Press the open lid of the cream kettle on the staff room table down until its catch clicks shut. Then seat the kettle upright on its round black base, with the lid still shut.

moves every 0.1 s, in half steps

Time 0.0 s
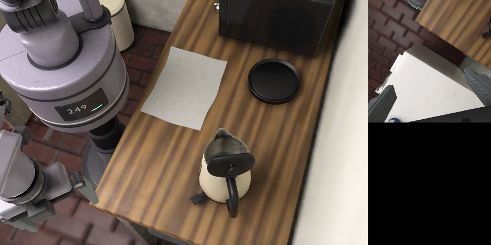C563 R428675296500600500591500542110e407590371

hold
R509506502503500497500
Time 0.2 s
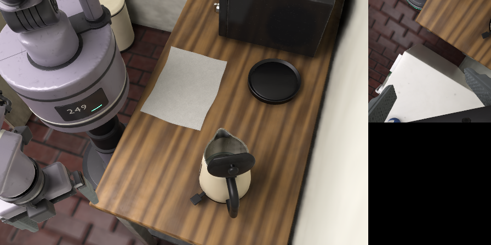C563 R428675296501600500591499542110e407590371

R522514509504498493495
R547528516508496486500
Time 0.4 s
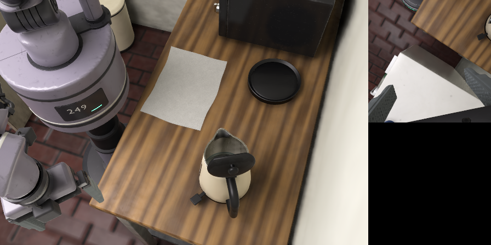C563 R431678298504600502590495542110e407591371

R575540528515494475489
R596548534519494468500
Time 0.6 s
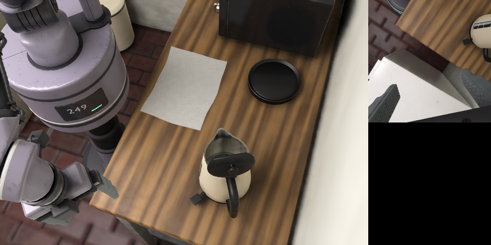C563 R441683301514599509588484544099e408592369

R608550540521494462494
R618548543521496460500
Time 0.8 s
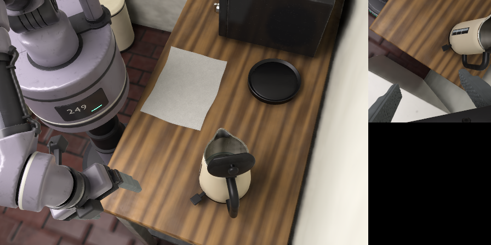C563 R453688306527595517584468544093e411595366

R621542543521498457492
R622538542521502454500
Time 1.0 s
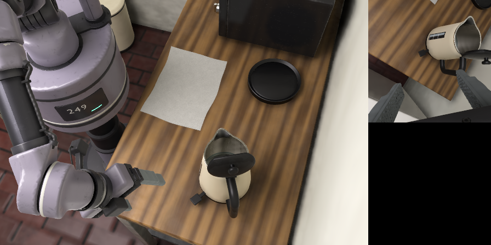C563 R467693311541588525578452541085e413599362

R623534537521506451487
R626530535519512450500
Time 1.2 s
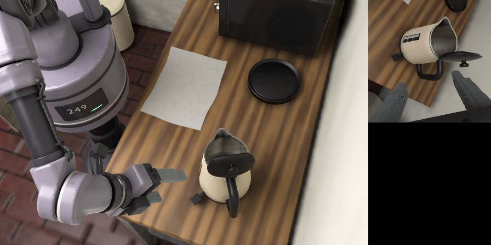C563 R480697315556577531569436534072e416603359

R627528527518518448481
R621528519516524450500
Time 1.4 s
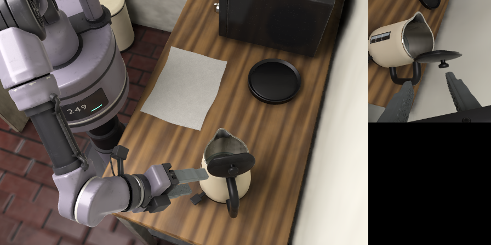C563 R494700318571564531559423525053e420608356

R611530510515528454493
R584528504510528466500
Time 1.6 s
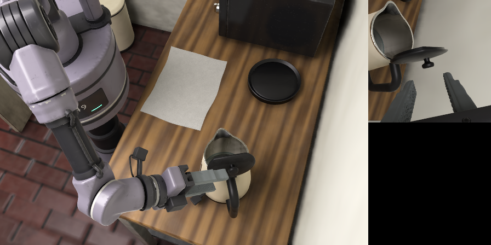C563 R506703319582551527548414515046e424614354

R551522504505522477500
R524512503501514487500
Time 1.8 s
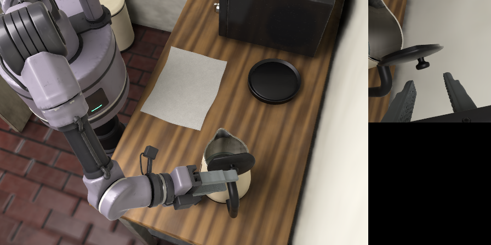C563 R510705319586545522544411511046e426616353

hold
R501502499
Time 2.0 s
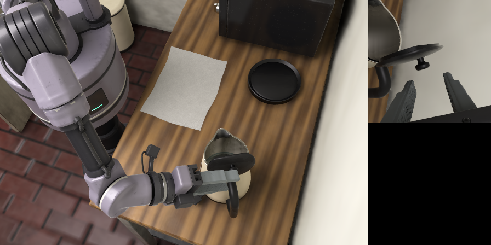C563 R511706319587544521543410510046e427617353

hold
hold
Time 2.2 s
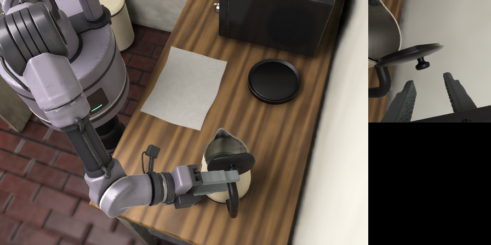C563 R511706319587544520543410510046e427617353

R499500507
R498500520
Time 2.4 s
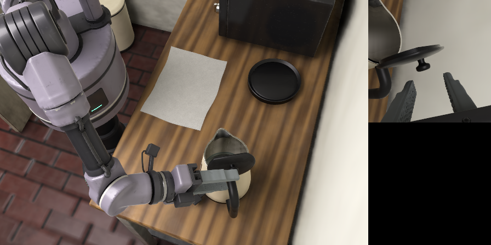C563 R510706320587544520543410510046e427616353

R497502538
R494504557
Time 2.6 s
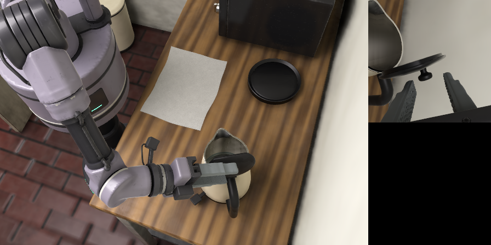C563 R510706325588544520543410510046e427614355

R491508568
R489514571
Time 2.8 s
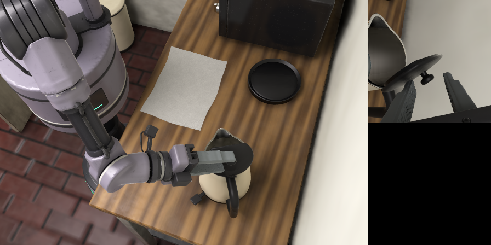C563 R509707333588544520543410510046e427611357

R490524567
R491534560
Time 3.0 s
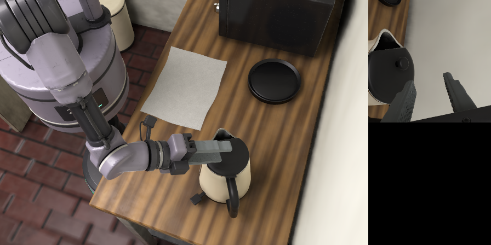C563 R508710340588544520543410510046e428610359

R492542541
R495544520
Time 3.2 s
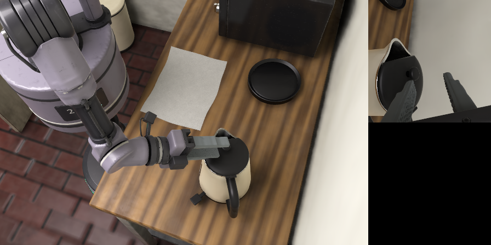C563 R507715344588544520543410510046e430611359

R497536506
R500526500
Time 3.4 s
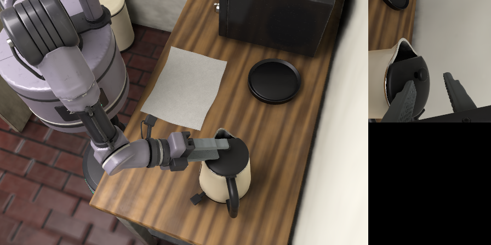C563 R507719344588544520543410510046e431615357

R500514500
hold
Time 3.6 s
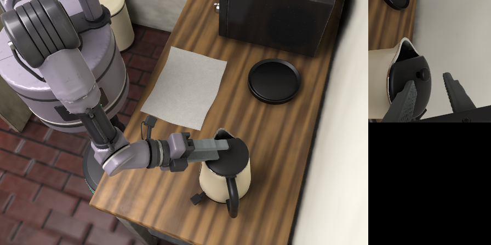C563 R507719344588543520542410510045e431616356

R500508500501500501500
hold
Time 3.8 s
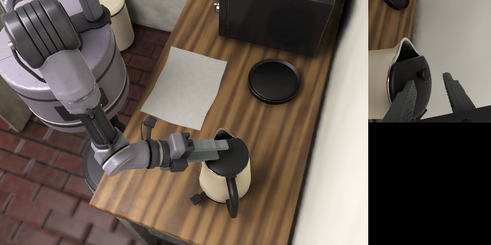C563 R507719344588543520542410510044e431616356

R501506501
R501498499
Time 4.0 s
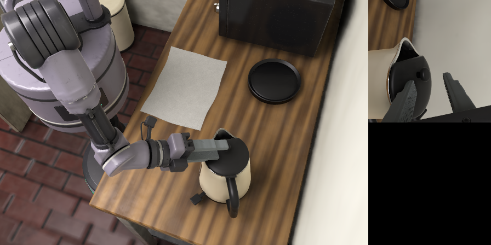C563 R507719344588543520542410510045e431616356

R501488496
R499480475501500496500
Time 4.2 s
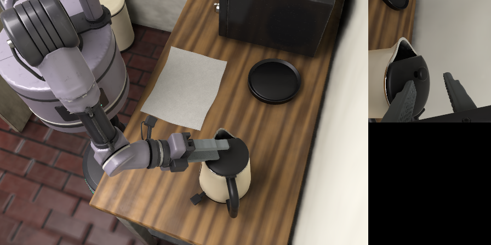C563 R507717343588543521542410510046e431615357

R496478445502500489500
R495488420505500483500
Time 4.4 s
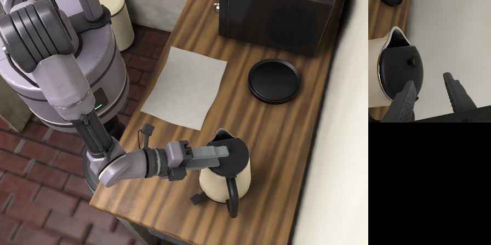C563 R506715336590538521537408509046e429617354

R496500407505500477500
R497520418506500473500
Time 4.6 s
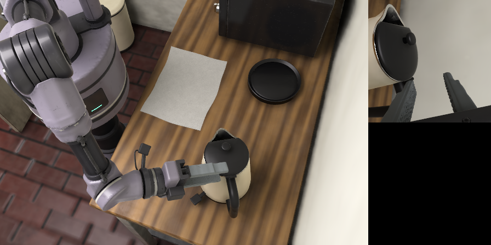C563 R506716326593530523529404507046e426624349

R498546443507502469500
R496562469507502466500
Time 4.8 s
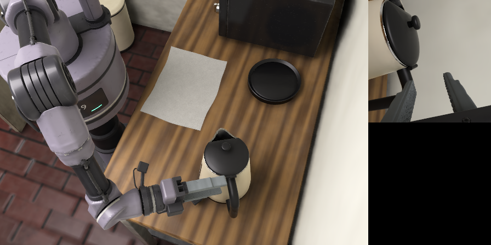C563 R506722321596518524517402504046e425637343

R497568489506502467500
R497558500505504474500
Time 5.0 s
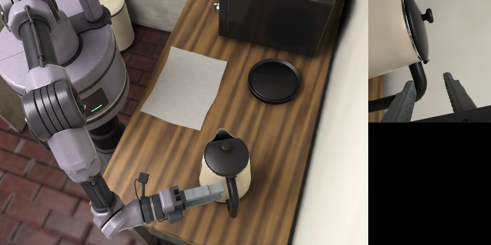C563 R505729320597506524506400502046e425652340

R497540503505504483500
R499522501502502491500
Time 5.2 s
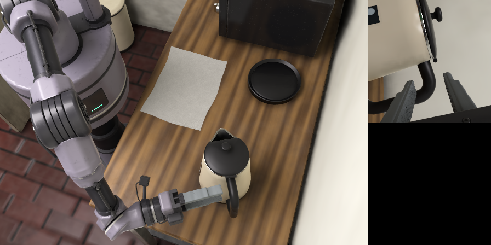C563 R505733321597501524501400500046e425661339

hold
R500502500
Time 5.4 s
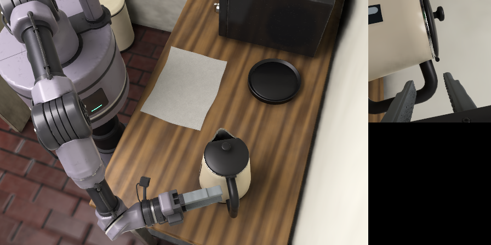C563 R505733320597500523500400500046e425663339

hold
hold
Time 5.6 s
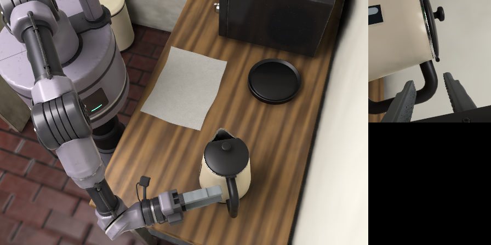C563 R505733320597500523500400500046e425662339

R507500504
R519500509
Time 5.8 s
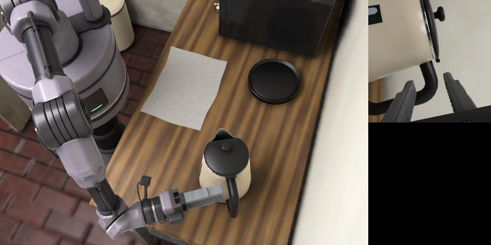C563 R506733321597500523500400500046e425662340

R535500516
R549500524
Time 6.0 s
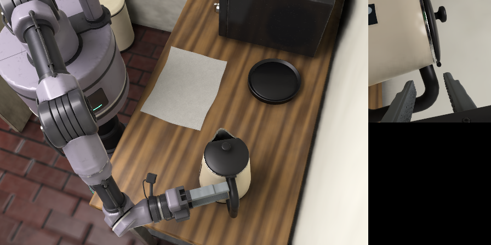C563 R511733323597500523500400500046e428662341

R549498521
R537498515
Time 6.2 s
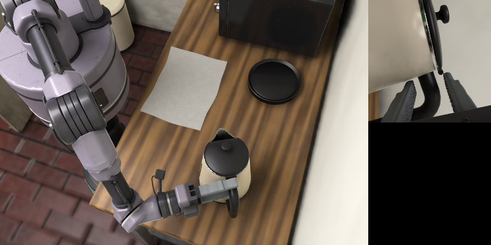C563 R516733325597500523500400500046e432662342

R522500509
hold
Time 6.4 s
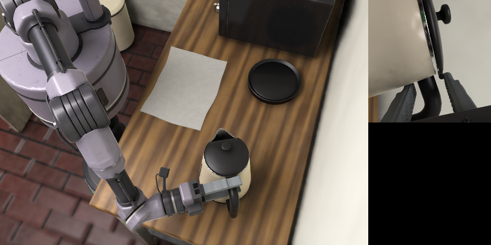C563 R518733326597500523500400500046e434662343

hold
R500500500500502500460
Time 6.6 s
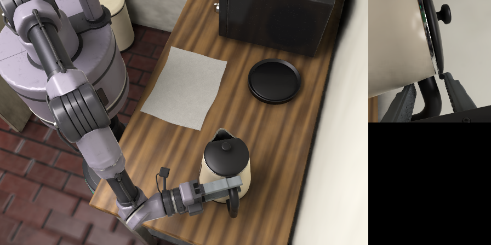C563 R518733326597500523500400500046e434662343

R500500500500500500460
R500500500500500500460
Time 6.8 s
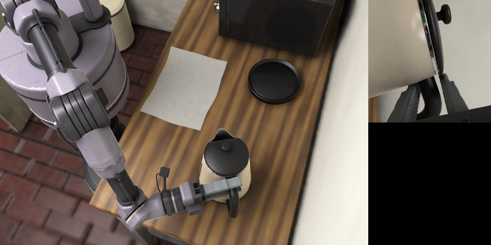C563 R518733326597500523500400500026e434662343

R499500499500500500466
hold
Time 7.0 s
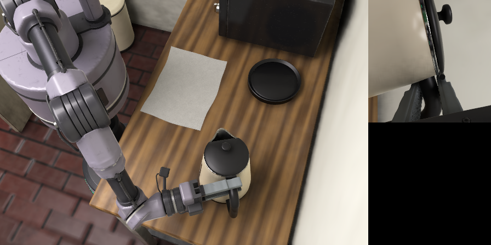C563 R518733326597500523500400501025e434662343

hold
hold
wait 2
